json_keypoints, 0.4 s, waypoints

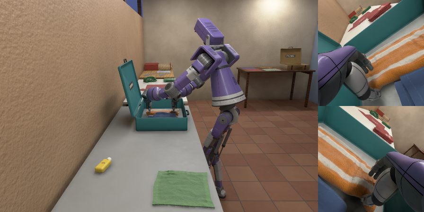R 396 44 63, 10 -12 -99, 58 -80 16, 51, tips 15 14 124, 21 80 125, 4 80 125, -12 80 122. L 571 173 62, 9 -12 -99, -58 80 -15, 51, tips 15 -14 124, 21 -80 125, 4 -80 125, -12 -80 122. Base. Camera -716 1727 683, 58 -76 -28, -80 -60 -2
{"right": {"points": [384.5, 58.2, 181.3, 375.6, 71.8, 57.3, 417.0, 15.4, 68.3], "thumb": [14.8, 14.4, 124.5], "index": [21.0, 80.0, 125.3], "middle": [3.7, 80.2, 125.3], "ring": [-12.3, 80.4, 121.6]}, "left": {"points": [560.2, 187.6, 180.9, 550.7, 201.3, 56.8, 592.0, 144.3, 67.8], "thumb": [15.0, -14.0, 124.3], "index": [20.9, -80.0, 125.0], "middle": [3.6, -80.2, 125.2], "ring": [-12.4, -80.3, 121.8]}, "base": [0.0, 0.0, 0.000]}

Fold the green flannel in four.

{"right": {"points": [390.8, 48.1, 320.7, 378.8, 64.9, 196.7, 422.1, 4.8, 206.9], "thumb": [14.7, 12.5, 124.4], "index": [20.9, 81.9, 125.2], "middle": [3.7, 82.1, 125.2], "ring": [-12.3, 82.2, 121.6]}, "left": {"points": [563.1, 185.4, 320.5, 551.2, 201.8, 196.4, 594.9, 141.7, 207.0], "thumb": [15.2, -11.8, 124.2], "index": [20.8, -82.0, 124.9], "middle": [3.6, -82.1, 125.1], "ring": [-12.4, -81.9, 121.7]}, "base": [0.0, 0.1, 0.000]}
